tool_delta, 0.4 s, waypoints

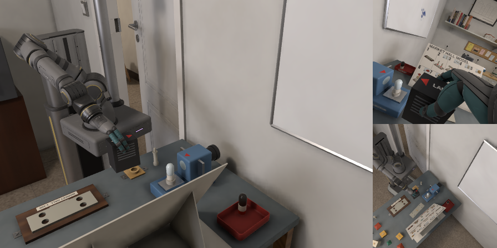R -208 500 812, 45 89 3, 46 -20 -87, 54, tips 12 6 105, 18 72 105, 3 72 105. Base. Camera 700, -1 47 88, 100 3 0

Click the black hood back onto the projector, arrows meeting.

R616556545502502495485t502527496i499484499m500492499 B500500500
